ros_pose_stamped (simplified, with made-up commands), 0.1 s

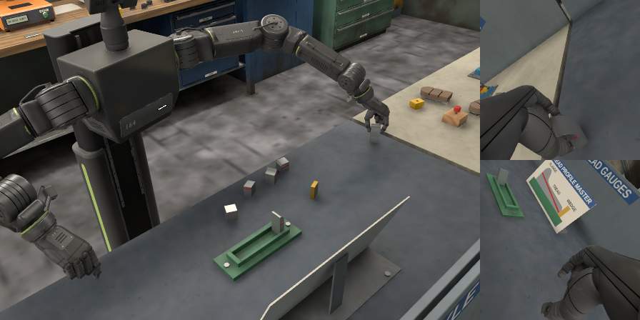R 383 -420 152, 0 1 -100, 95 30 0, 27, tips 13 12 105, 12 67 106, 5 37 62, -8 34 55, -18 33 50. L 580 559 49, 0 0 -100, -92 -39 0, 15, tips 12 -19 104, 12 -56 105, 5 -37 57, -8 -33 52, -17 -33 47. Base. Camera 1003 -657 806, -53 63 -57, 79 61 -5
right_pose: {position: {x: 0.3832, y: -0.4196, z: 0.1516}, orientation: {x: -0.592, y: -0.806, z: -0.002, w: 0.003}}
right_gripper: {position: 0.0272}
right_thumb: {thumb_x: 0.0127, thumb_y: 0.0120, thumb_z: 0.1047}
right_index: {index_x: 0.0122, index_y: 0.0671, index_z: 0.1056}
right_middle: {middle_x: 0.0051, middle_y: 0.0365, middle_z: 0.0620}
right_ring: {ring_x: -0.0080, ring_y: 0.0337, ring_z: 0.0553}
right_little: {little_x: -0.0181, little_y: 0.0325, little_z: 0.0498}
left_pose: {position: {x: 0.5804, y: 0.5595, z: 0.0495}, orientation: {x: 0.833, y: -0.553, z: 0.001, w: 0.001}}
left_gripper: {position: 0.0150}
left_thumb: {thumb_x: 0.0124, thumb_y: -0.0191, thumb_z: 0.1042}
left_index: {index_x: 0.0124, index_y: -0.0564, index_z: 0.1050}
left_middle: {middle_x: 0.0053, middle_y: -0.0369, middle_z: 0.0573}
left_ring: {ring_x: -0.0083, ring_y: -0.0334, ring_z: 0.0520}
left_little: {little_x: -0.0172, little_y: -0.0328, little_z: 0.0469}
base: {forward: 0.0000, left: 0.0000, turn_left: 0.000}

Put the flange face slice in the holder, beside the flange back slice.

right_pose: {position: {x: 0.3829, y: -0.4199, z: 0.1516}, orientation: {x: -0.592, y: -0.806, z: -0.003, w: 0.003}}
right_gripper: {position: 0.0277}
right_thumb: {thumb_x: 0.0128, thumb_y: 0.0121, thumb_z: 0.1047}
right_index: {index_x: 0.0122, index_y: 0.0672, index_z: 0.1056}
right_middle: {middle_x: 0.0052, middle_y: 0.0365, middle_z: 0.0613}
right_ring: {ring_x: -0.0080, ring_y: 0.0338, ring_z: 0.0554}
right_little: {little_x: -0.0179, little_y: 0.0325, little_z: 0.0496}
left_pose: {position: {x: 0.5784, y: 0.5212, z: 0.0665}, orientation: {x: 0.821, y: -0.571, z: 0.000, w: 0.002}}
left_gripper: {position: 0.0000}
left_thumb: {thumb_x: 0.0134, thumb_y: -0.0341, thumb_z: 0.1012}
left_index: {index_x: 0.0144, index_y: -0.0424, index_z: 0.1010}
left_middle: {middle_x: 0.0053, middle_y: -0.0368, middle_z: 0.0553}
left_ring: {ring_x: -0.0083, ring_y: -0.0334, ring_z: 0.0500}
left_little: {little_x: -0.0173, little_y: -0.0328, little_z: 0.0454}
base: {forward: 0.0000, left: 0.0001, turn_left: 0.000}
